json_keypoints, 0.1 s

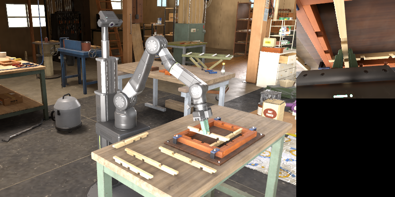R 649 104 76, 31 3 -95, -11 99 0, 13. Base. Camera 1544 -1032 670, -74 61 -28, 63 77 1
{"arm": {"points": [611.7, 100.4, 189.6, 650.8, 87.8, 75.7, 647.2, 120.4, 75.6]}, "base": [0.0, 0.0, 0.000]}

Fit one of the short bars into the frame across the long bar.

{"arm": {"points": [611.3, 100.0, 180.9, 649.9, 93.8, 67.0, 647.8, 113.7, 66.9]}, "base": [0.0, 0.1, 0.000]}
